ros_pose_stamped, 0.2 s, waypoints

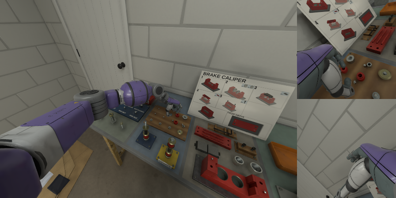R 459 -226 468, 37 92 -9, 91 -35 21, 96, tips 15 -12 123, 21 106 124, 4 106 125, -13 107 122. L 590 17 58, -16 -19 -97, -72 70 -2, 18, tips 17 -24 106, 17 -70 108, 6 -44 75, -10 -40 66. Base. Camera 142 28 523, 73 26 -63, 33 -94 0
right_pose: {position: {x: 0.4591, y: -0.2263, z: 0.4680}, orientation: {x: -0.564, y: -0.477, z: -0.596, w: 0.315}}
right_gripper: {position: 0.0960}
right_thumb: {thumb_x: 0.0150, thumb_y: -0.0120, thumb_z: 0.1231}
right_index: {index_x: 0.0211, index_y: 0.1056, index_z: 0.1242}
right_middle: {middle_x: 0.0040, middle_y: 0.1063, middle_z: 0.1253}
right_ring: {ring_x: -0.0125, ring_y: 0.1067, ring_z: 0.1216}
left_pose: {position: {x: 0.5897, y: 0.0166, z: 0.0578}, orientation: {x: 0.384, y: -0.915, z: 0.056, w: 0.112}}
left_gripper: {position: 0.0179}
left_thumb: {thumb_x: 0.0169, thumb_y: -0.0241, thumb_z: 0.1062}
left_index: {index_x: 0.0170, index_y: -0.0702, index_z: 0.1080}
left_middle: {middle_x: 0.0062, middle_y: -0.0438, middle_z: 0.0745}
left_ring: {ring_x: -0.0100, ring_y: -0.0404, ring_z: 0.0659}
base: {forward: 0.0000, left: 0.0000, turn_left: 0.000}

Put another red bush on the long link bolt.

right_pose: {position: {x: 0.4588, y: -0.2258, z: 0.4681}, orientation: {x: -0.564, y: -0.477, z: -0.596, w: 0.315}}
left_pose: {position: {x: 0.5892, y: 0.0173, z: 0.0578}, orientation: {x: 0.386, y: -0.914, z: 0.057, w: 0.110}}
left_gripper: {position: 0.0184}
left_thumb: {thumb_x: 0.0169, thumb_y: -0.0239, thumb_z: 0.1063}
left_index: {index_x: 0.0171, index_y: -0.0702, index_z: 0.1080}
left_middle: {middle_x: 0.0067, middle_y: -0.0438, middle_z: 0.0737}
left_ring: {ring_x: -0.0101, ring_y: -0.0404, ring_z: 0.0663}
base: {forward: 0.0000, left: 0.0001, turn_left: 0.000}
